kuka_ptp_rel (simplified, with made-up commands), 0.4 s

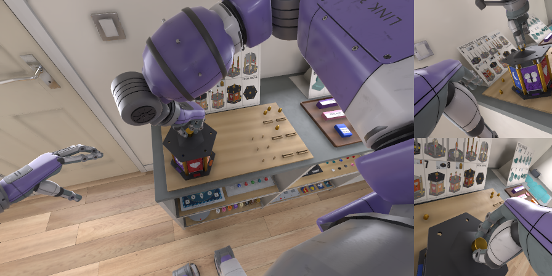R joints 114 15 -117 111 -100 99 -16, 399 -82 1012, 1 0 -100, 36 -93 0, 15, tips 15 32 124, 25 63 125, 6 62 125, -10 43 56. L joints 4 32 16 119 85 -72 -35, 366 207 993, 12 -45 -88, -67 62 -40, 96, tips 15 12 123, 21 -106 124, 4 -106 125, -13 -107 122. Torso joints 515. Base. Head -21 55. Camera 100 -25 1400, 54 -20 -82, -35 -94 0

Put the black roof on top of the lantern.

R: PTP_REL {A1 -1.50, A2 -0.54, A3 -0.93, A4 -0.61, A5 -1.10, A6 -0.47, A7 1.51}
R: GRIP(0.5)
